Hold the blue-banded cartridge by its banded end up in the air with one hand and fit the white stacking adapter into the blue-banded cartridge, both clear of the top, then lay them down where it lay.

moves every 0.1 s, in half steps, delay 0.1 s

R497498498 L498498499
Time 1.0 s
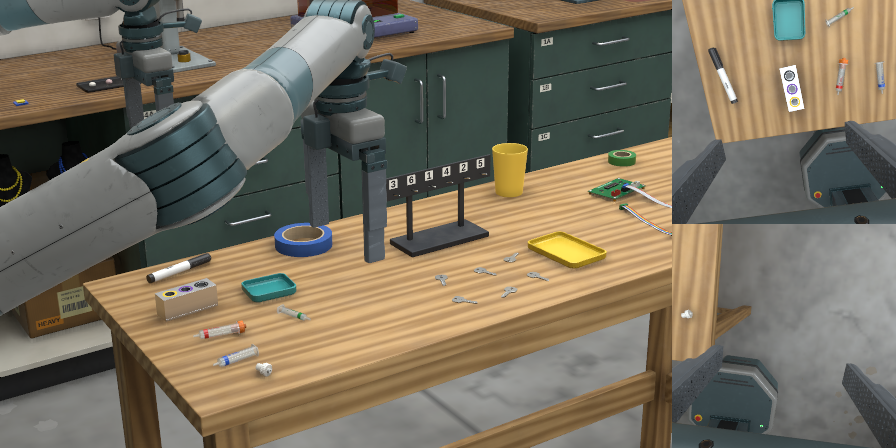C522 R498639576500600500550500413128e459585501 L420643686500600500550500413128e335588693

L500502493
L506512485
L513528470
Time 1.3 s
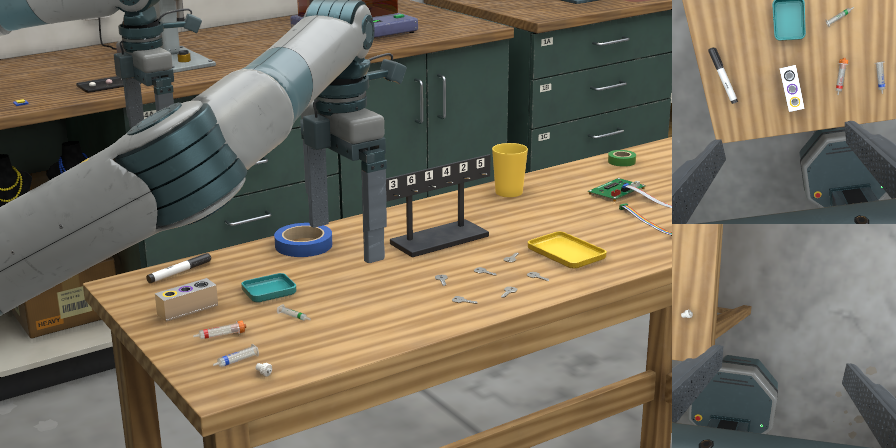C522 R498639576500600500550500413128e459585501 L420643686500600500550500413128e336589693

L523546452500498500500
L532564437
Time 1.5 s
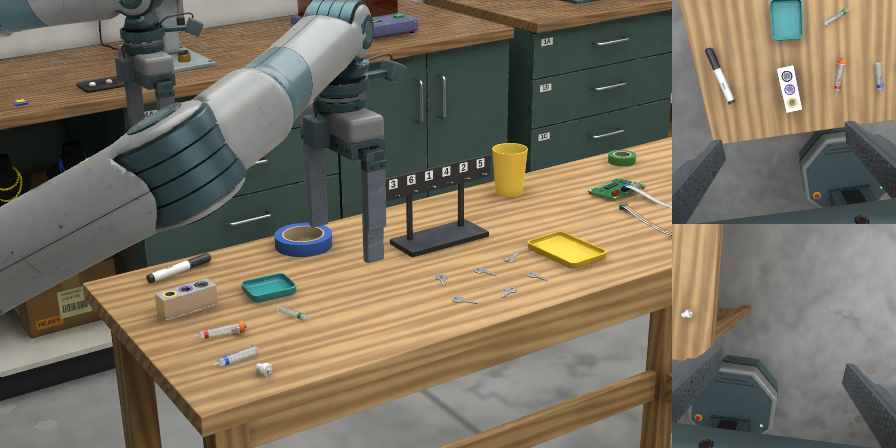C522 R498639576500600500550500413128e459585501 L421646684500600500550500413128e338590692

L540578423500496500490
L545586416e563524482
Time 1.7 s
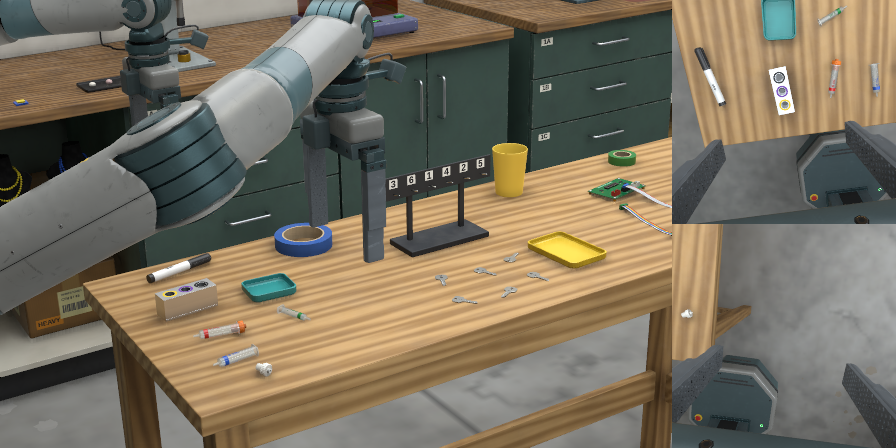C522 R498639576500600500550500413128e459585501 L423650680500600500551500414128e339591692

L546590412500496500476
R498498499 L546592412
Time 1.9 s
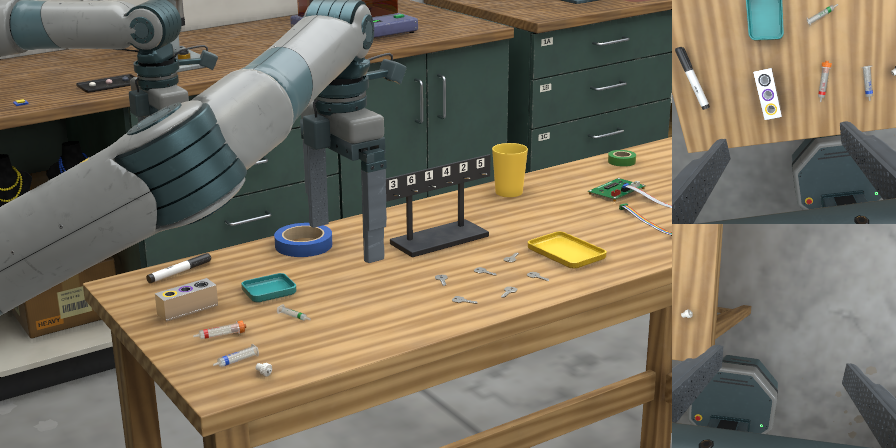C522 R498639576500600500550500413128e459585501 L427657673499600500551500414118e344593691

L544592411500496497478
L546592412
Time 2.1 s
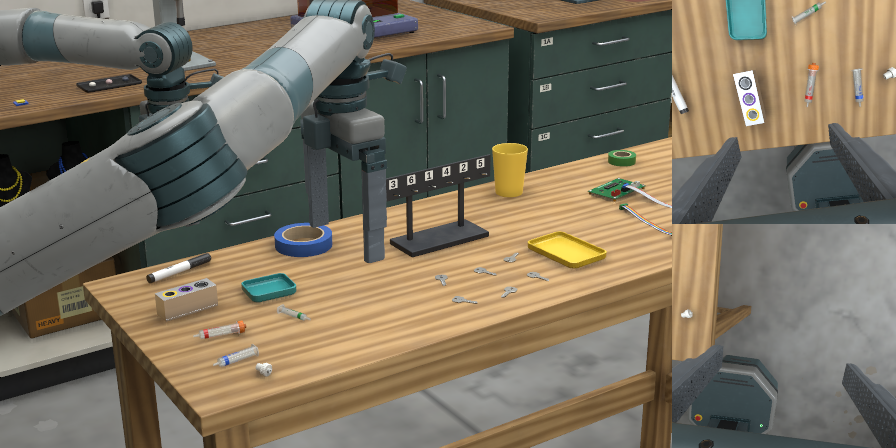C522 R498639576500600500550500413128e459585501 L432667664499600500552501415081e353596688

L546592412498496499477e578538466
L546592412e580538460
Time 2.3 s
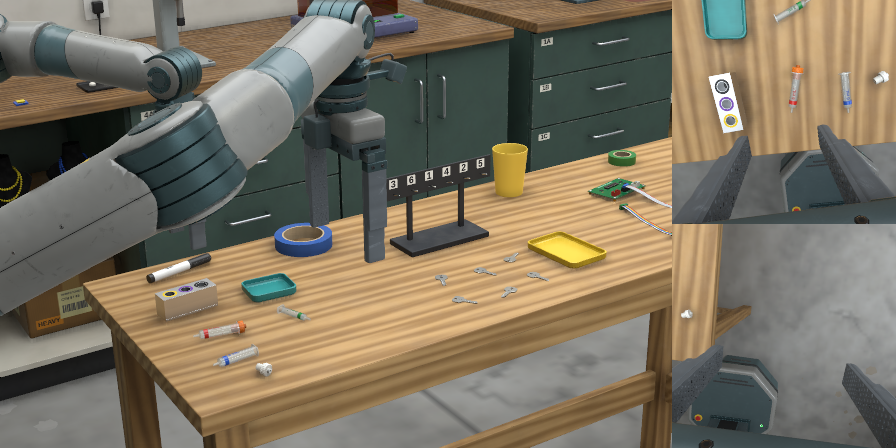C522 R498639576500600500550500413128e459585501 L436675657500600500553500415058e359599686

L546592412
L543590415501498498500
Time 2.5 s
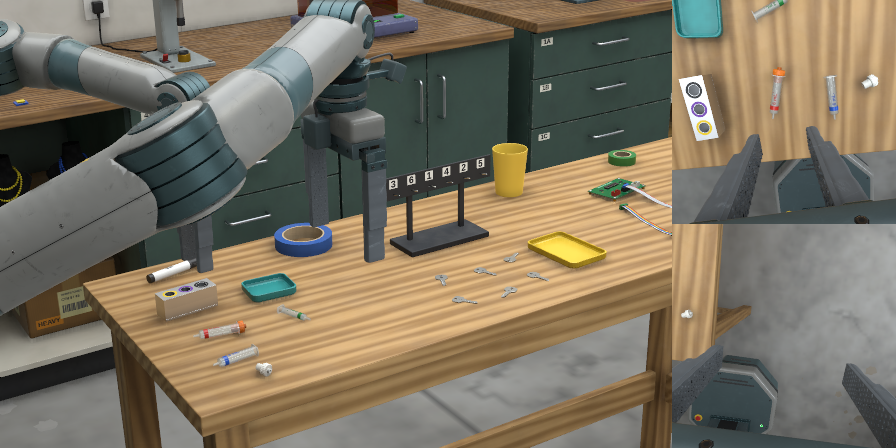C522 R498639576500600500550500413128e459585501 L441683650499600500554500416048e365602682

L540588423500496497500
L531580436
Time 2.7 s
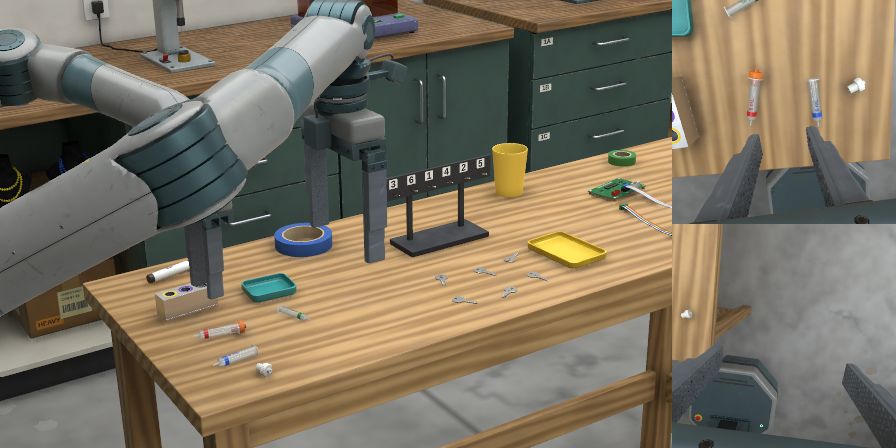C522 R498639576500600500550500413128e459585501 L444691643499600500555501416048e371606679

L523570452498498499497
L514554471
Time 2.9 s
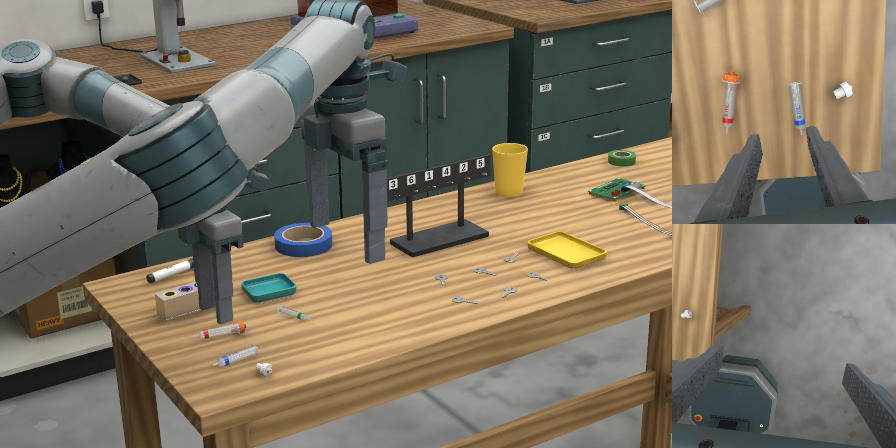C522 R499639576500600500550500413128e459585501 L447698637499600500556500417048e375610676

L505538486e520522487
L499520494
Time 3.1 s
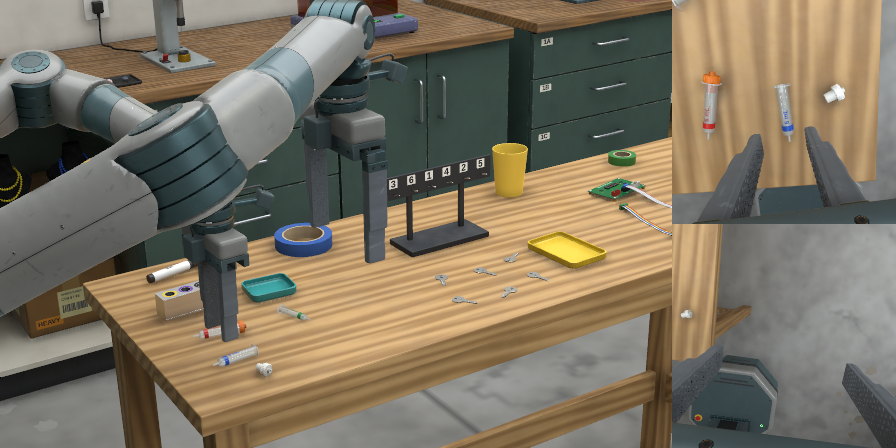C522 R498639576500600500550500413128e459585501 L449702635499600500556500417045e377612675

L498508499
hold
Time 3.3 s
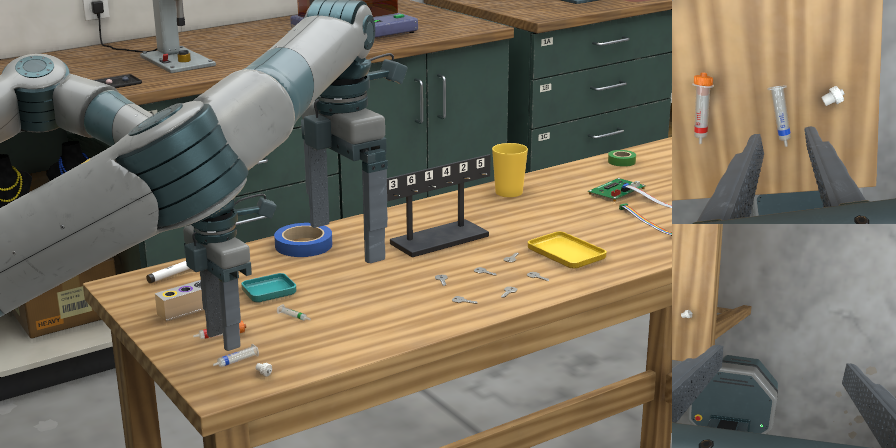C522 R498639576500600500550500413128e459585501 L449704635499600500556500417045e377612675

hold
hold
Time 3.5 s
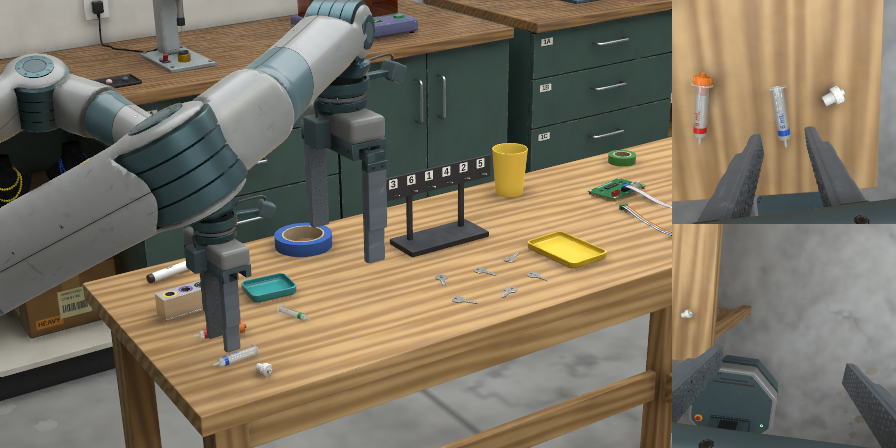C522 R498639576500600500550500413128e459585501 L449704635500600500556500417045e377612675

hold
L496498499
L496496499
L496496499
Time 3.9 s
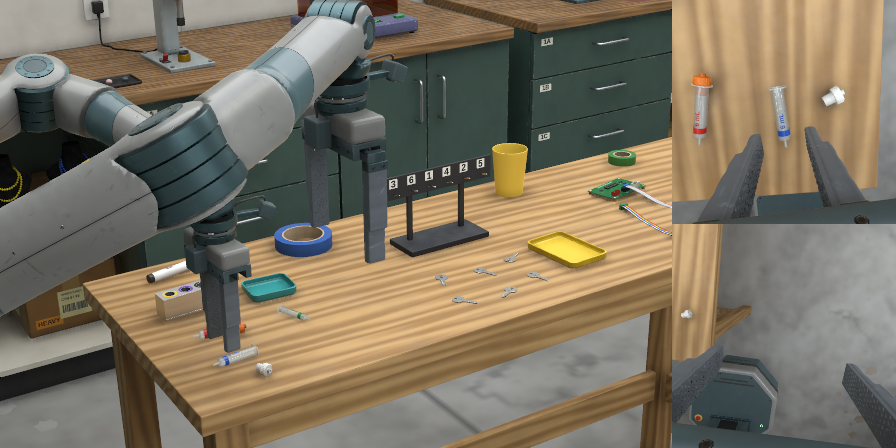C522 R498639576500600500550500413128e459585501 L449704635500600500556500417045e377612675

hold
hold
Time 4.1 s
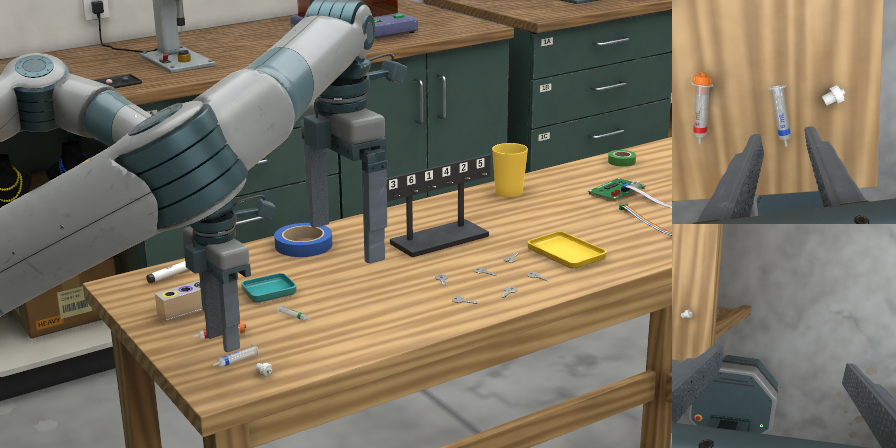C522 R498639576500600500550500413128e459585501 L449704635500600500556500417045e377612675

hold
L497504500
L497514500501500498488
L497526500
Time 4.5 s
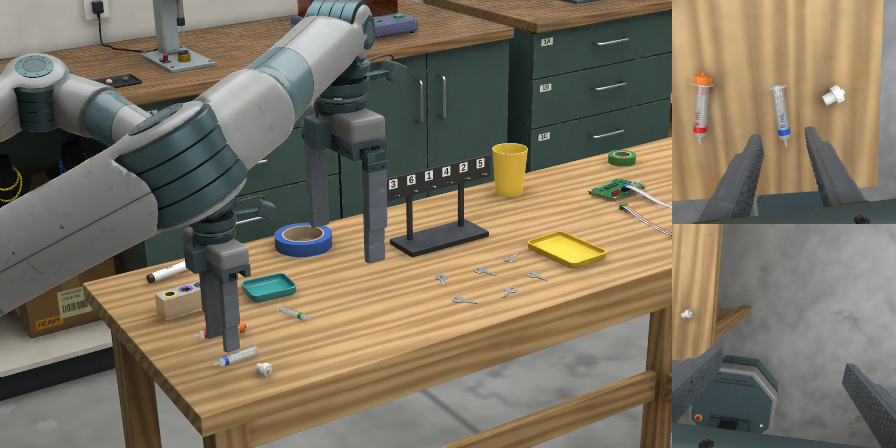C522 R498639576500600500550500413128e459585501 L449705635500600500556500417045e377612675

L500536500501500498495
L500536500
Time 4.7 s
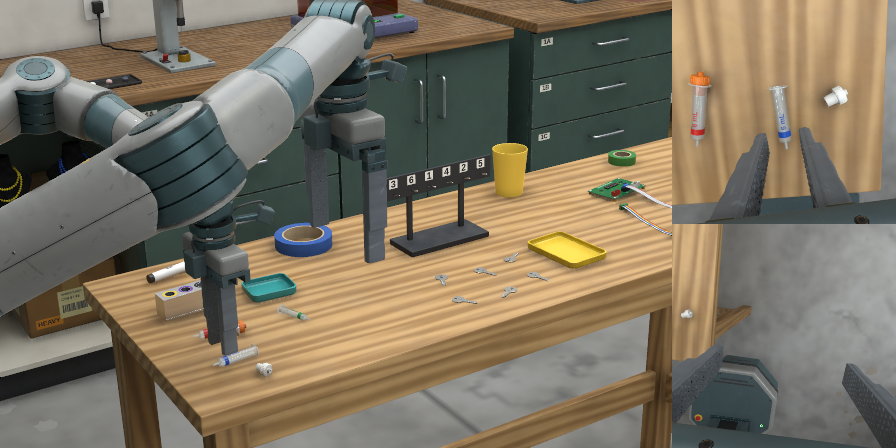C522 R498639576500600500550500413128e459585501 L449708635500600500556500417028e378614675

L497534500
L497526500
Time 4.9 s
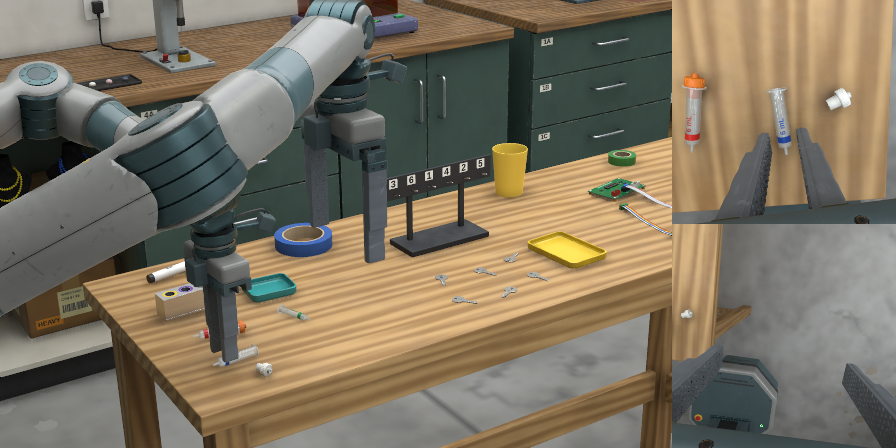C522 R498639576500600500550500413128e459585501 L449711635500600500556500417028e378616675

L497516500
hold
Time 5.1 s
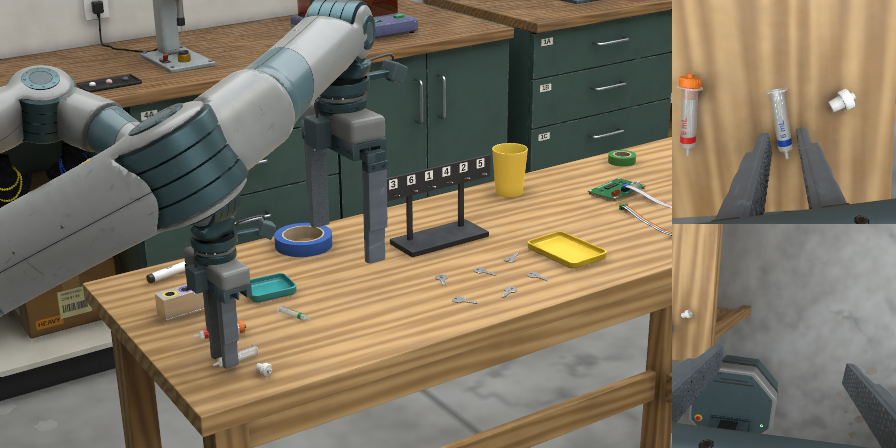C522 R498639576500600500550500413128e459585501 L449713635500600500556500417028e378617675

hold
L498500499
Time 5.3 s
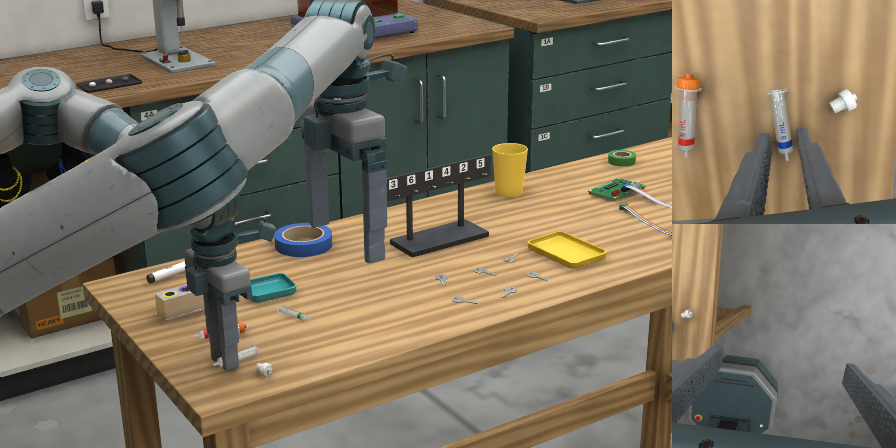C522 R498639576500600500550500413128e459585501 L449713635500600500556500417028e378618675

L498500499500500500472
hold
hold
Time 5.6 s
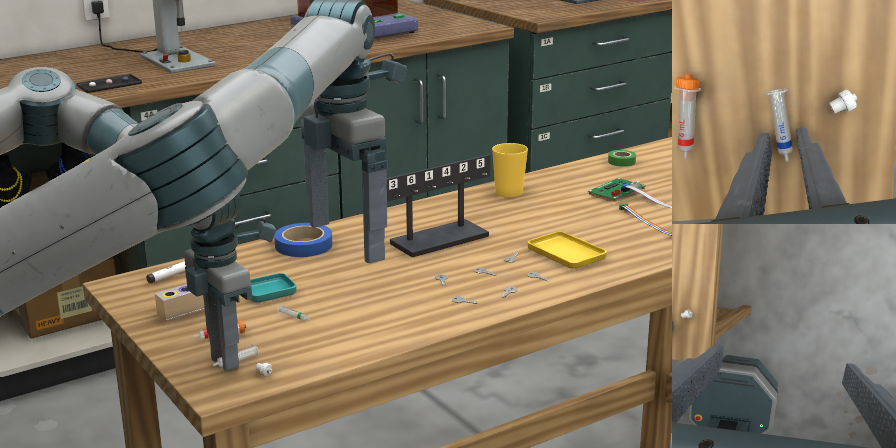C522 R498639576500600500550500413128e459585501 L449714635500600500556500417014e379618675

L497498500
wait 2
R492508507500504500500 L497490500
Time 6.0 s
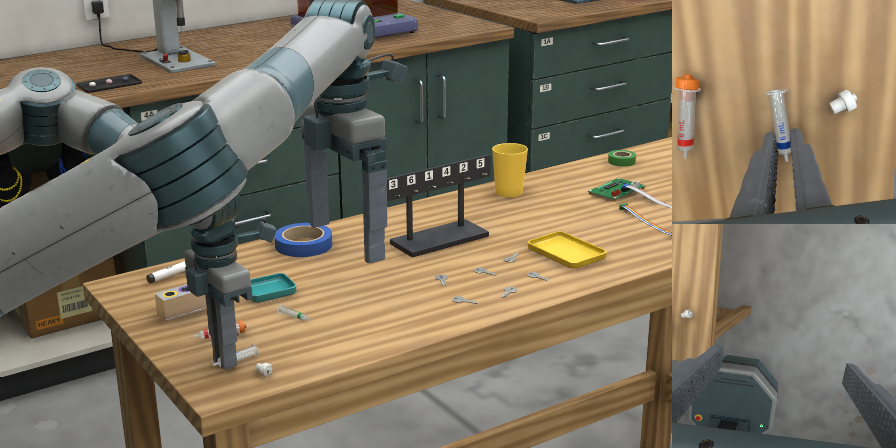C522 R498639576500600500550500413128e459585501 L449714635500600500556500417014e379618675

R485518516500512500500 L497480500
R475540534500522500500 L499462502494504498500
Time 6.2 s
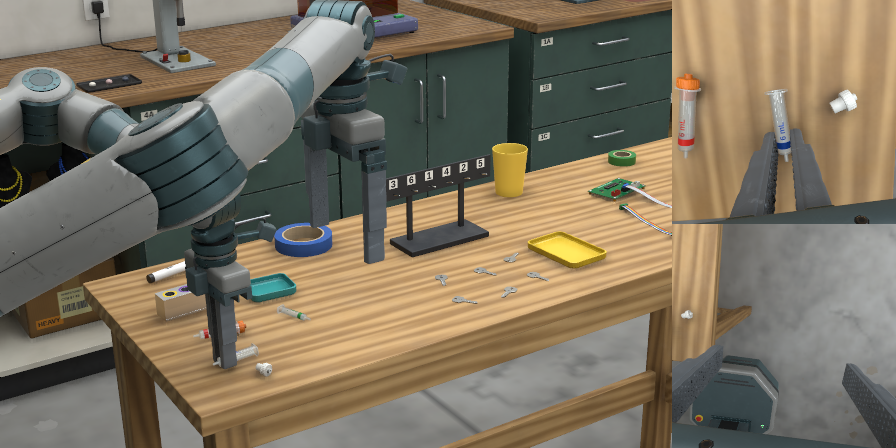C522 R498640577500600500548500412128e460585502 L449712635500600500556500417014e378617675

R466558549500534500500 L501450506488508496500
R457578565500544500500 L504442515476518492500e460500537
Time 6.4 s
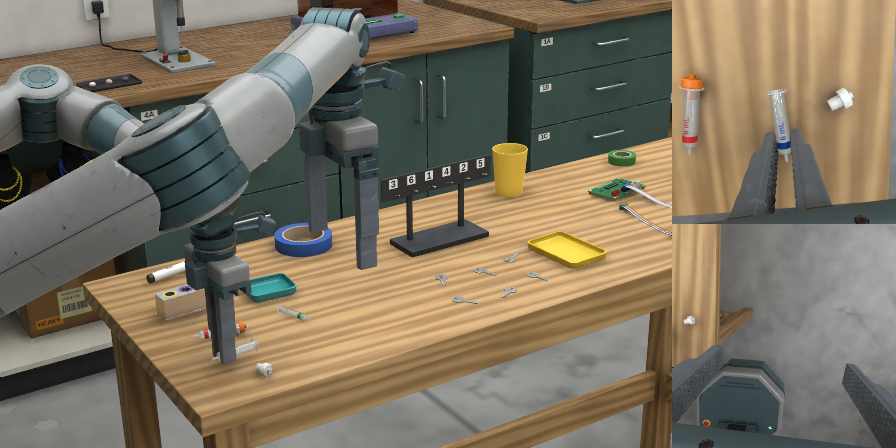C522 R496644580500600500540500408128e460587503 L449709635501600498554497416014e377616677

R449588575500550500490 L506442522463526490500e450514547
R446594579501552498500 L507442530451534486500e440540557
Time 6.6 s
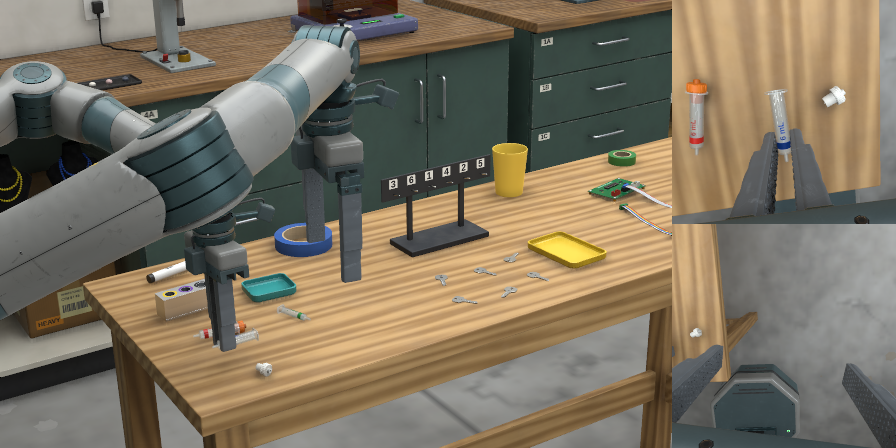C522 R492652586500600500527500404117e461589507 L449704637503599489548489413014e372616680

R446596579501554498478 L506444532445540484500
R445598581501554498500 L506444535442542481500
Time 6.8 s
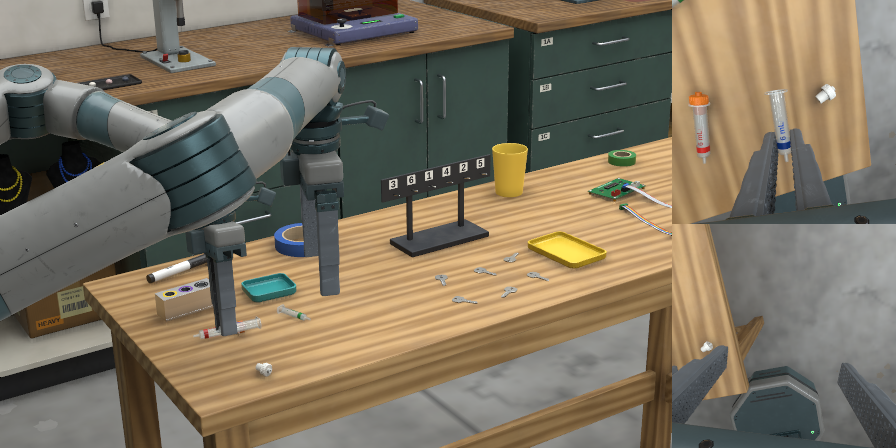C522 R487660593500600500511500401095e461591512 L450699639505596473538473411014e367620685

R446598579502556501477e497534578 L505444534442544481500
R446598579502556501500 L506446532444540481500
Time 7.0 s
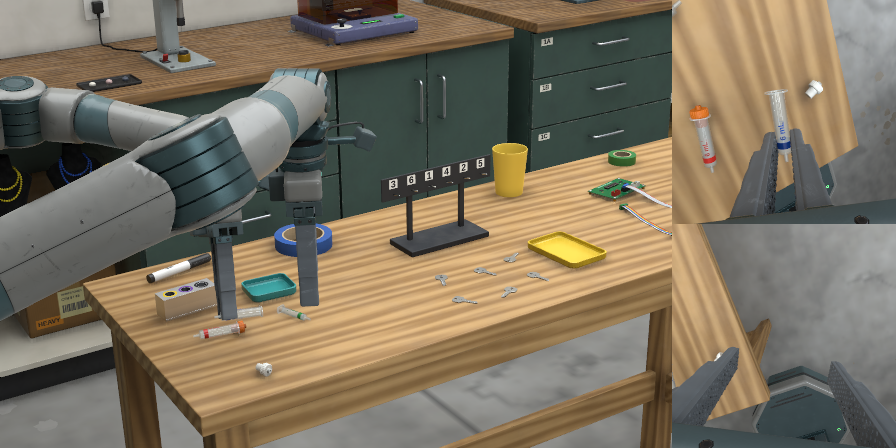C522 R483669600500600499495499400071e461593518 L451695642506590456525456413014e363626689

R449598579502556501478 L504450528449536482500
R446598579503554500500 L502460521461530486500
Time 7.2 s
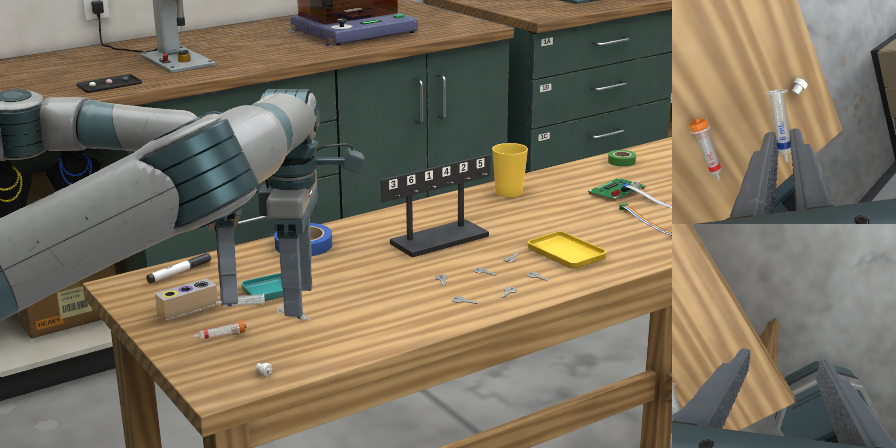C522 R478677607500600499479499402049e460596525 L451691645505582442513442419014e363632689

R447598578501554498497 L500472513473522490500
R451594573501550498500 L499482504484512495500
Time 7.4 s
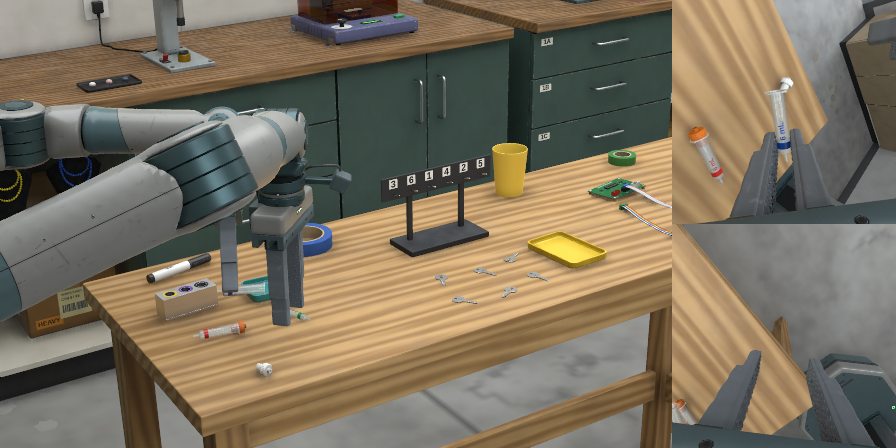C522 R474685614500600499464499407046e459600532 L452688647503576435505435425014e364635688

R455590567503546500500
R465580551503536500500
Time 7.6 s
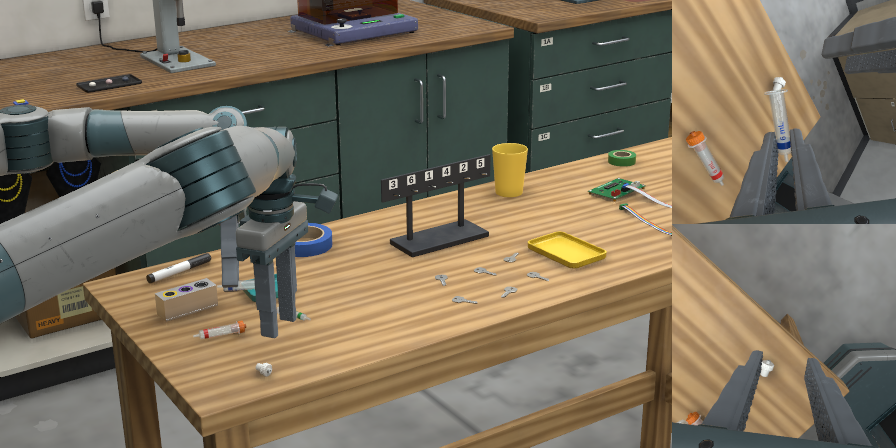C522 R471691618500600499454499411046e458602535 L452687647502574432503432426014e364635688

R474570535503526500500e490542547
R484550518
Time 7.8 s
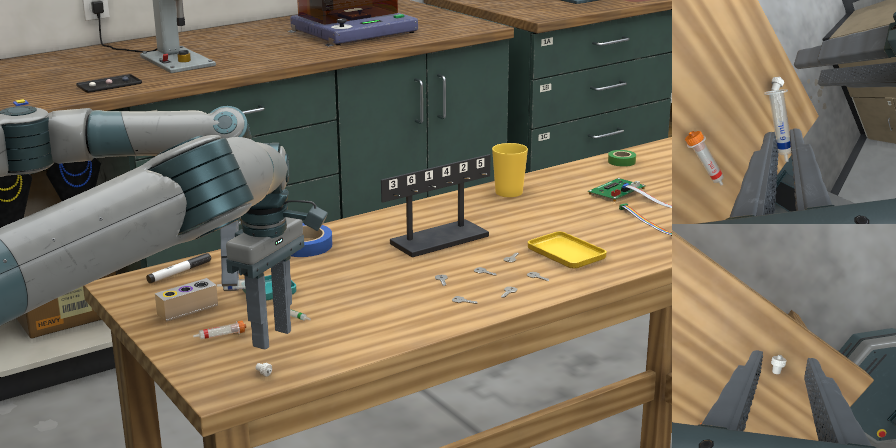C522 R468700624500600500443500418046e456607542 L452687647502573432503432427014e364636688

R492532507
R497514500500502500500
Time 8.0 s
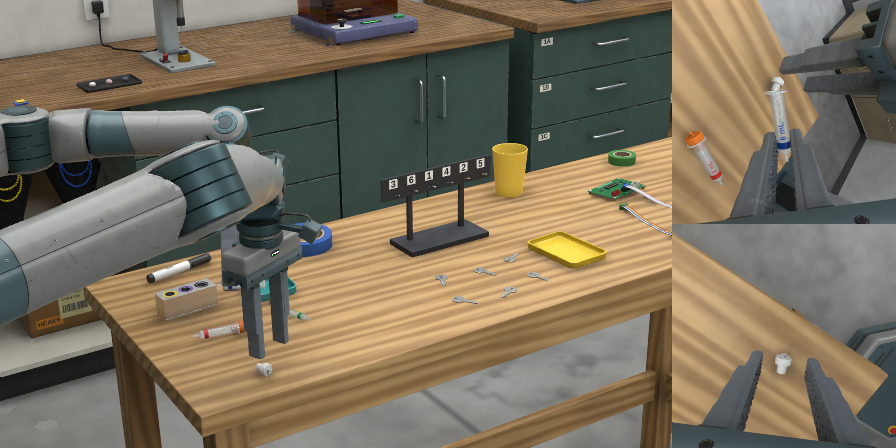C522 R467703625500600500441500419046e456608544 L452687647502573432503432427014e365635688

R500506497
hold
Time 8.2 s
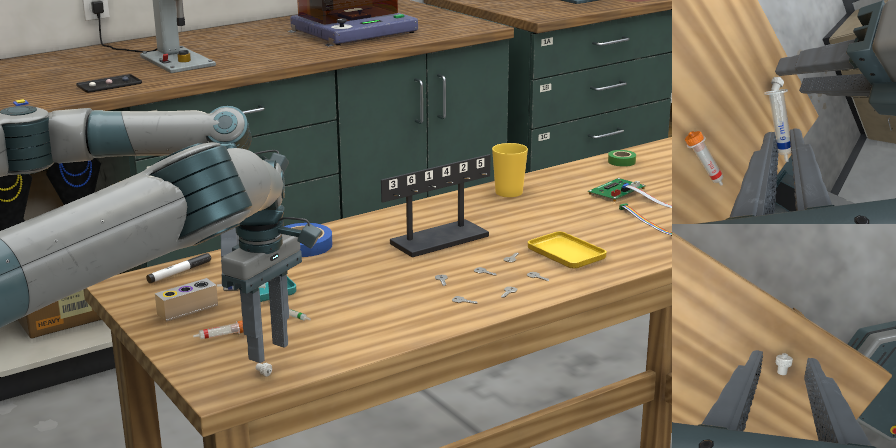C522 R467704625500600500441500419046e456609544 L452687647502573432503432427014e365635688

hold
hold
hold
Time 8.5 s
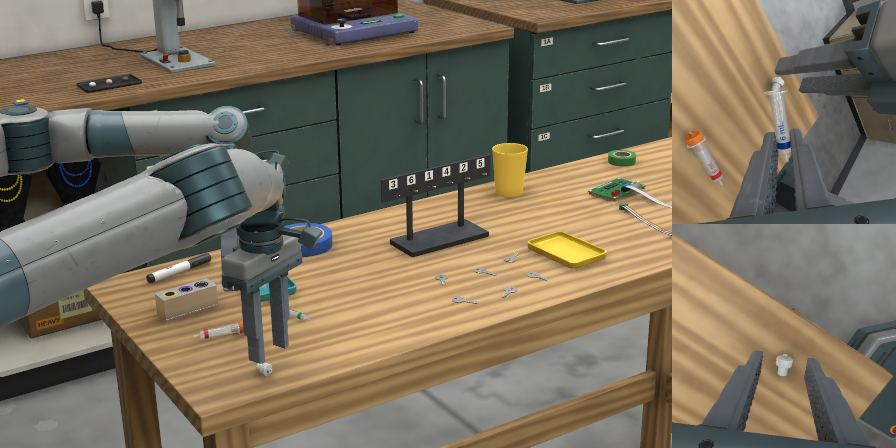C522 R467704625500600500441500419046e456609544 L452687647502573432503432427014e365635688

hold
R498496496 L498498496
R498496493 L499498494
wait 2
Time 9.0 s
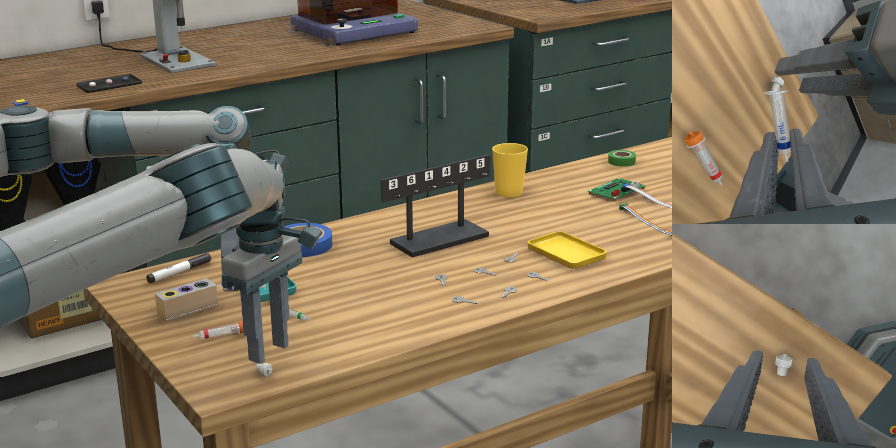C522 R467704624500600500441500419046e456609544 L452687647502573432503432427014e365635688

hold
hold
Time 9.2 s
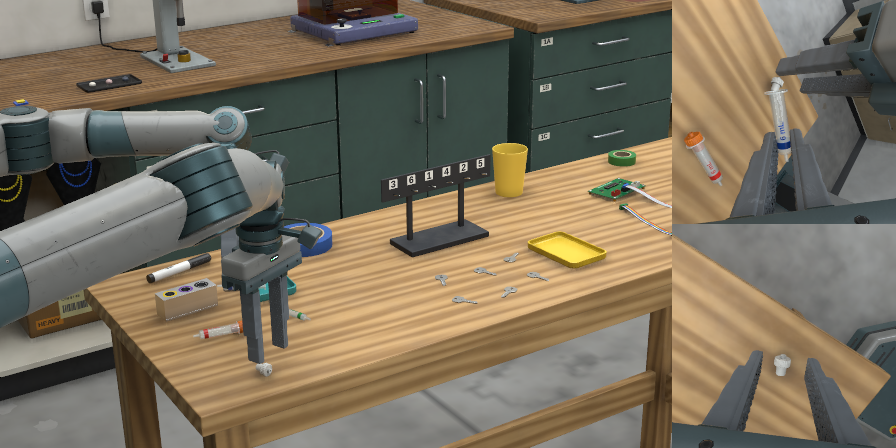C522 R467704624500600500441500419046e456609544 L452687647502573432503432427014e365636688

R498504499
R500514497502500501491
R500526497
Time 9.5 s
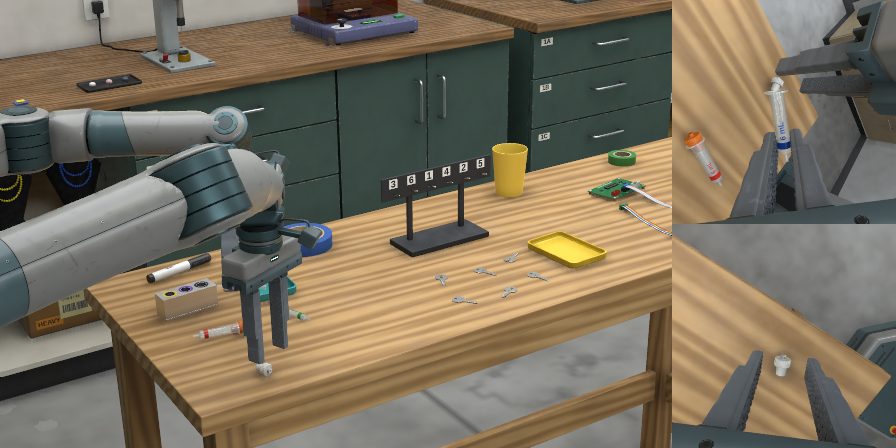C522 R467705624500600500441500419045e456609544 L452687647502573432503432427014e365636688

R501536498503502500487
R501538498 L500498497
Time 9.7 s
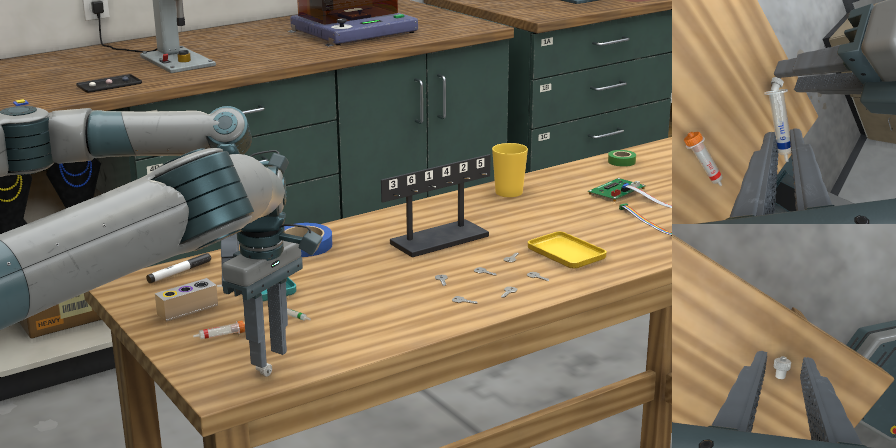C522 R467708624500600500441500419032e457611544 L452687647502573432503432427014e365636688

R500534497
R497524498500500500500
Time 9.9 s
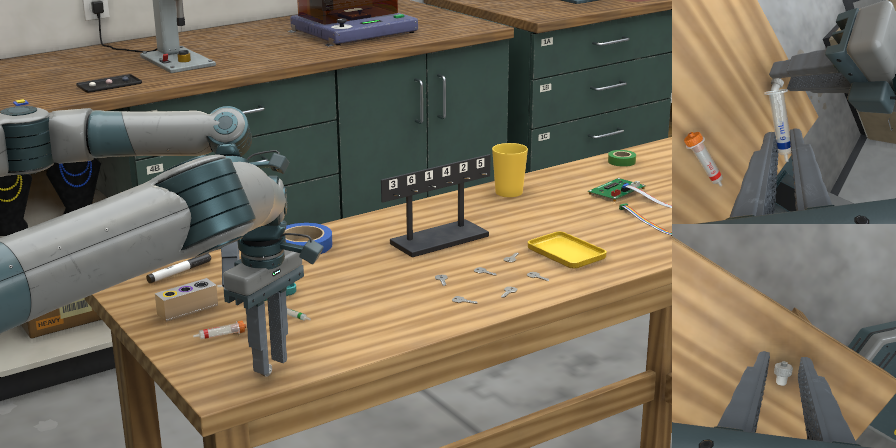C522 R467710624500600501440500420032e457612544 L452687647502573432503432427014e365636688

R498516499
hold
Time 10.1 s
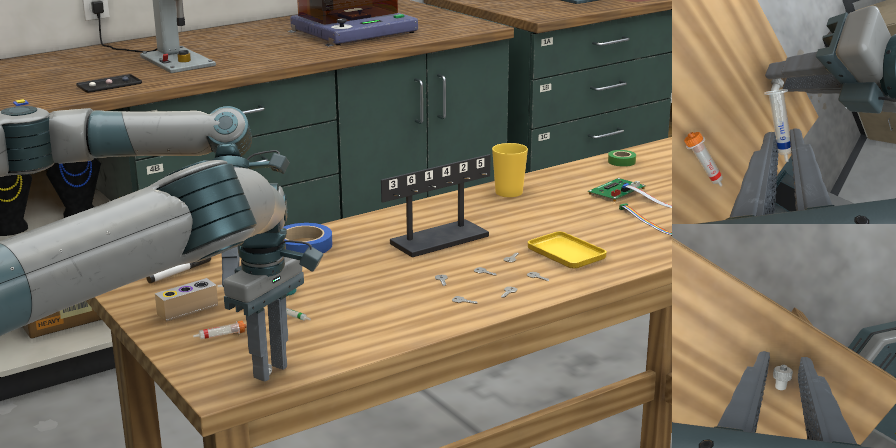C522 R467713624500600500441500420032e457614545 L452687647502573432503432427014e365636688

R500502497
hold
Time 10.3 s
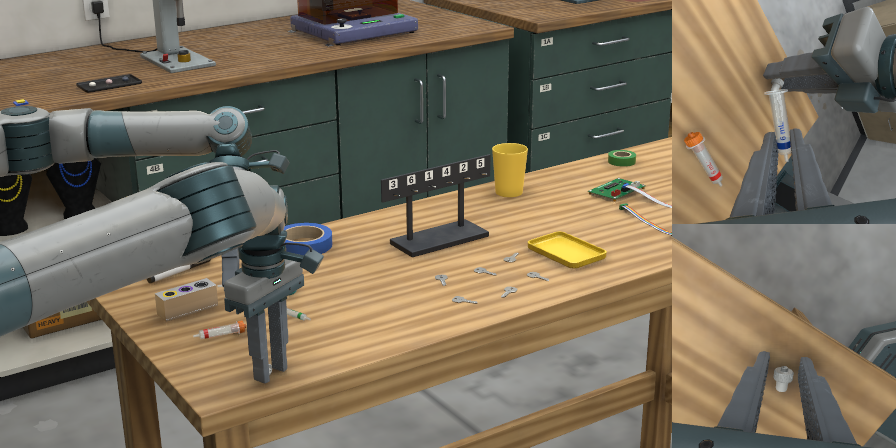C522 R467713625500600500441500420032e457615545 L452687647502573432503432427014e365636688

R498498496500500500468
hold
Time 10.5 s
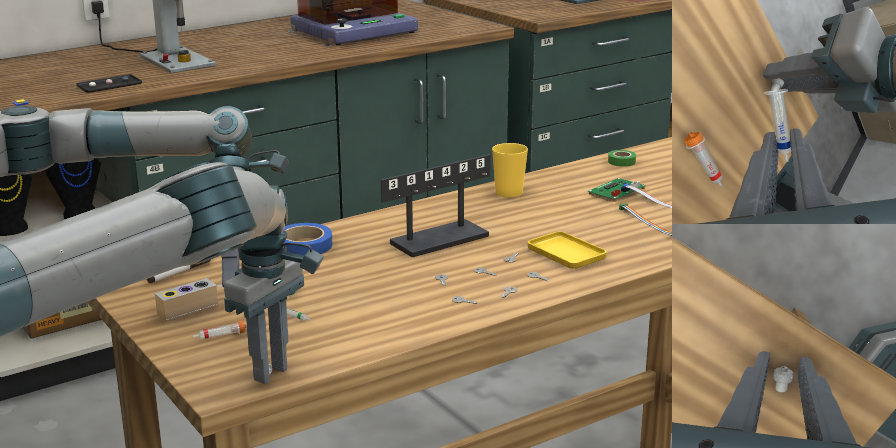C522 R467714624500600500441500420019e457615545 L452687647502573432503432427014e365636688

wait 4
R500490497
R500480497
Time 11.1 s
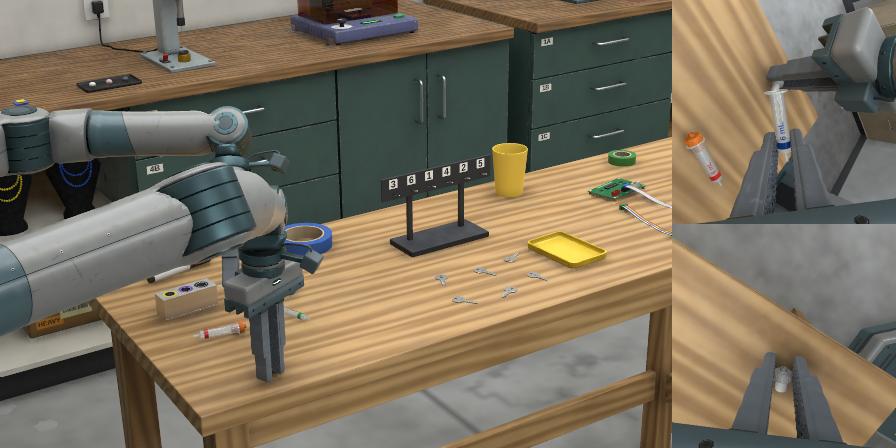C522 R467713624500600500441500420019e457615545 L452687647502573432503432427014e365636688

R503466502506496499500
R507456508512490497500
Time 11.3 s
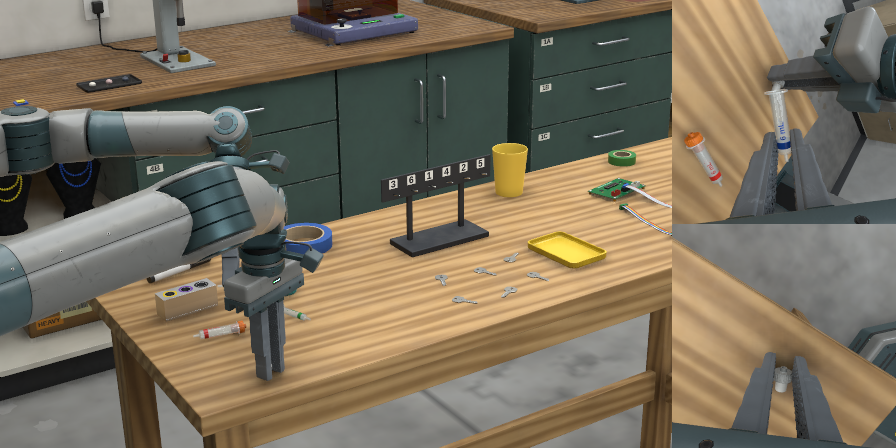C522 R467712624500600500441500420019e457613544 L452687647502573432503432427014e365636688

R516452519523480492500
R521454528534472488500
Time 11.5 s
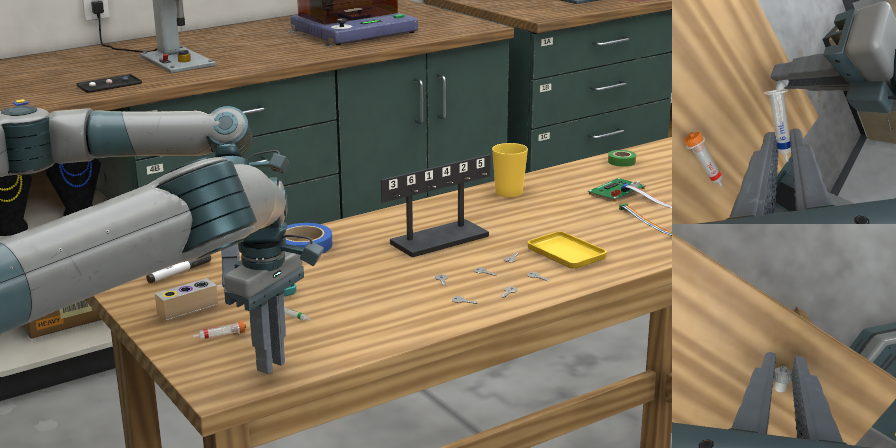C522 R468708626501600504443504418019e458611541 L452687647502573432503432427014e365636688

R527458540545464486500e525494439
R531460548552456484500
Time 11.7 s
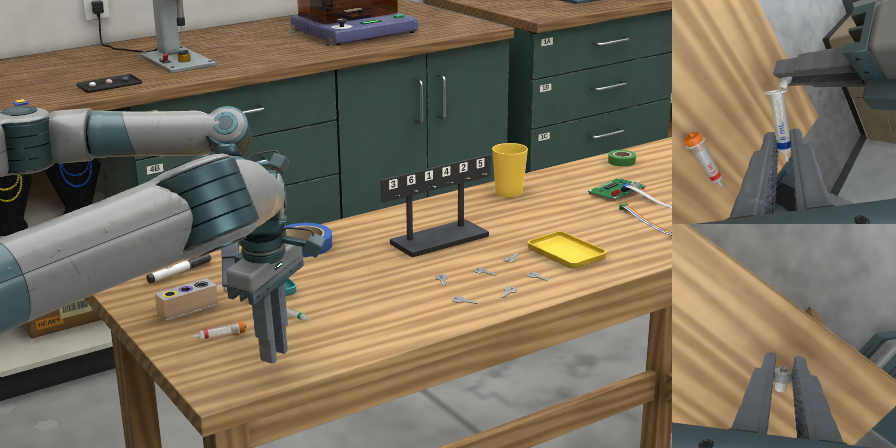C522 R470705628504599514451514414019e460610536 L452687647502573432503432427014e365636688

R532458554556454482500
R530454560558452483500
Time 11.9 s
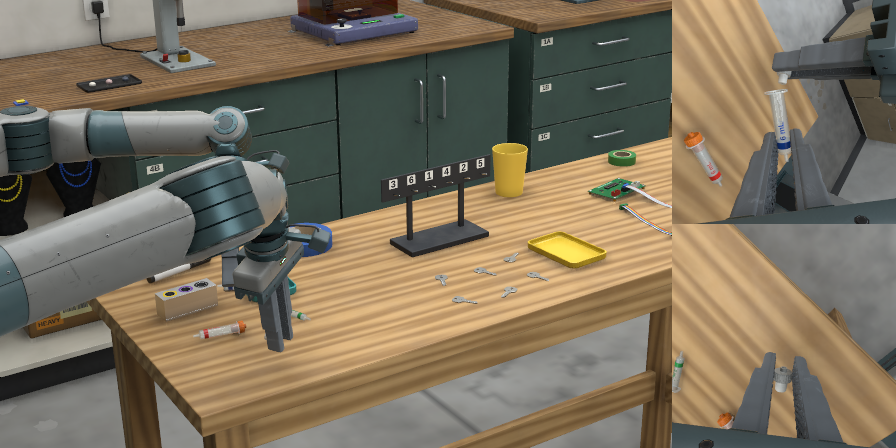C522 R473702633505595529463529412019e463611530 L452687647502573432503432427014e365635688

R525444566558452483500
R520438570556454482500
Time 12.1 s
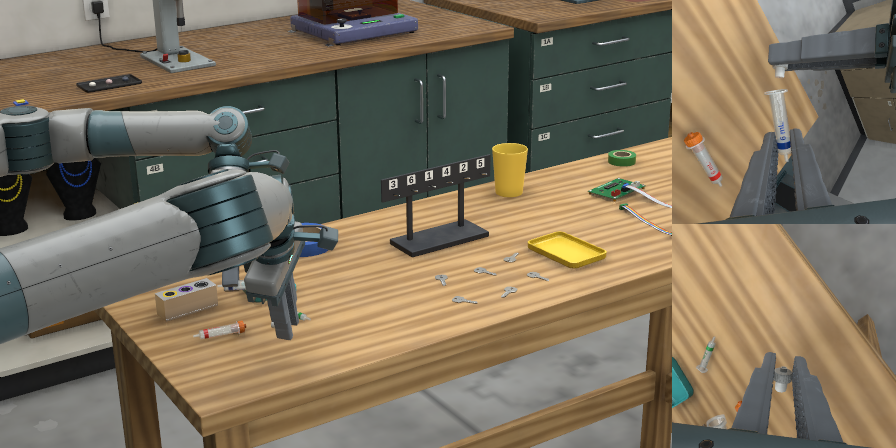C522 R475698638504589545477545414019e465614524 L452687647502573432503432427014e365635688

R512440564549462484500
R501450553540470487500
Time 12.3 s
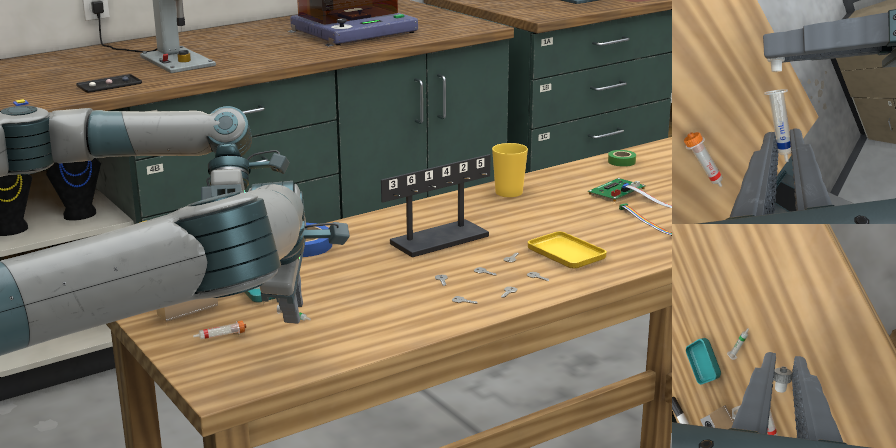C522 R477693644501581559491559420019e467619521 L452687647502573432503432427014e365635688

R488466533526480492500
R480478517516488495500
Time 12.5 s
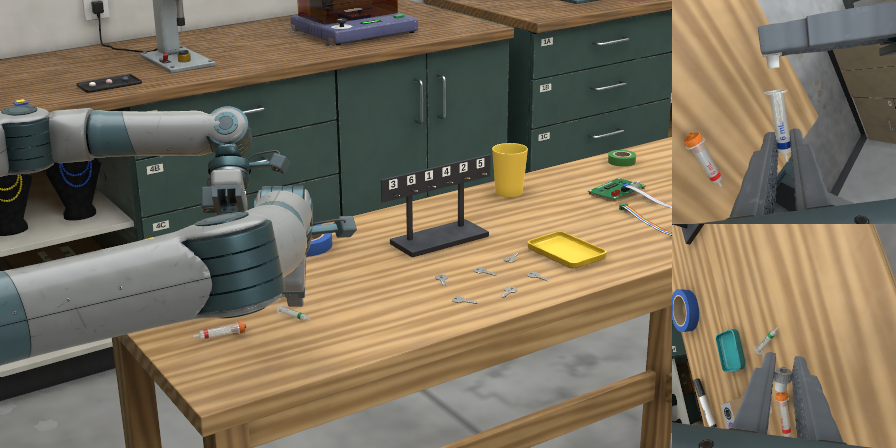C522 R477690648499575566498566425019e467621520 L452687647502573432503432427014e365635688

R478488506
R479494502
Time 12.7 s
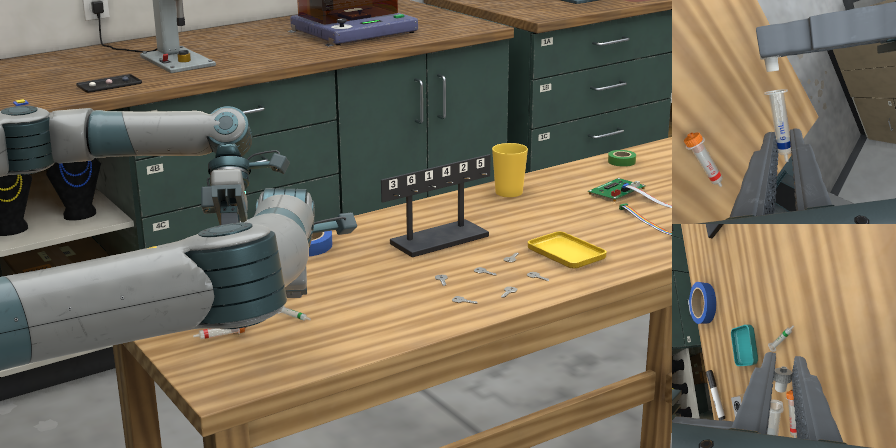C522 R476687650498571570503570429019e468623519 L452687647502573432503432427014e365635688

R486498499
R491498498
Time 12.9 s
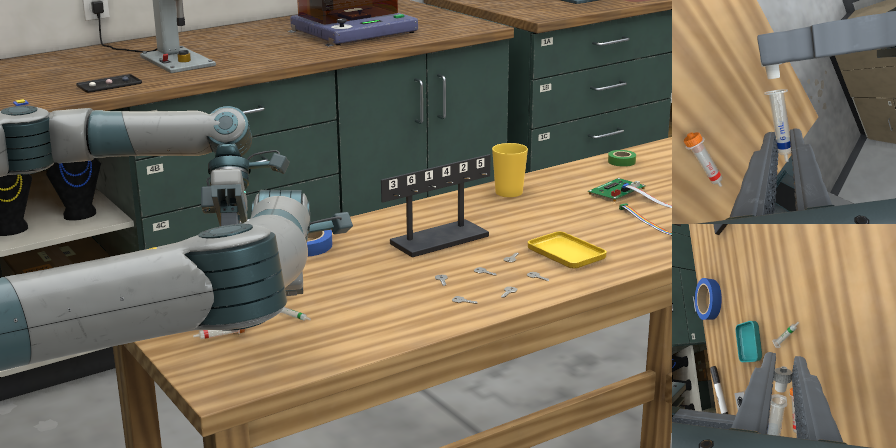C522 R474687650497570571503571430019e468623519 L452687647502573432503432427014e365635688

hold
hold
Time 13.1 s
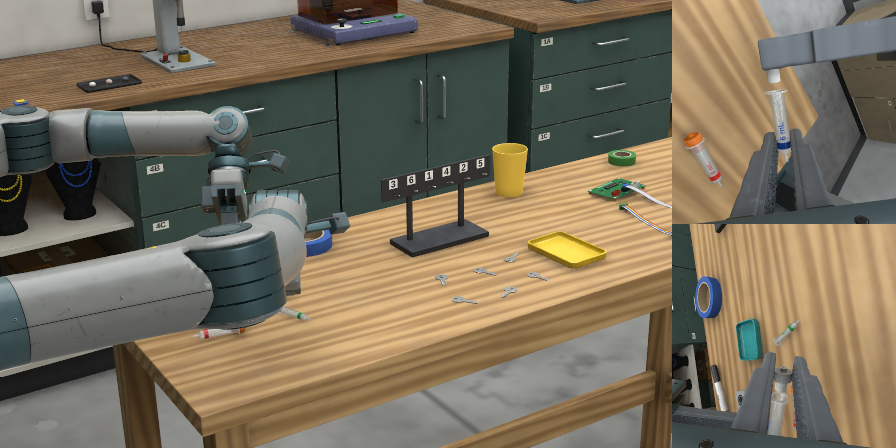C522 R473687650497570571503571430019e468622519 L452687647502573432503432427014e365635688

R497498498
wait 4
R496498499
hold
hold
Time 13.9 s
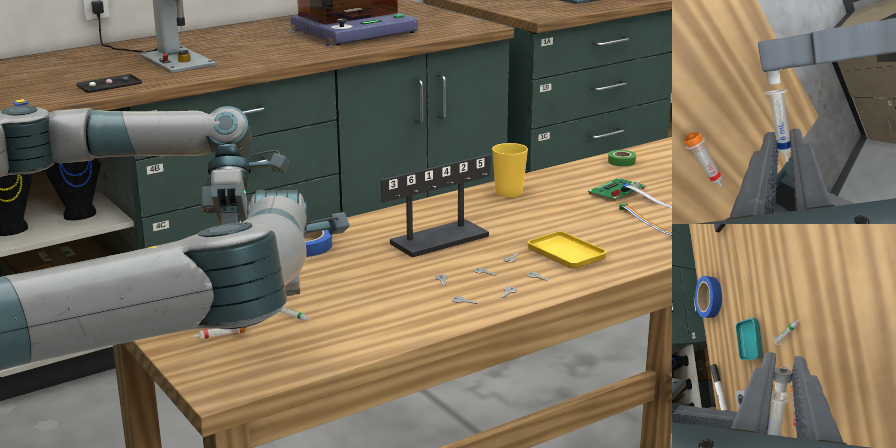C522 R473687650497571571503571430019e468622519 L452687647502573432503432427014e365635688

hold
hold
R495498496
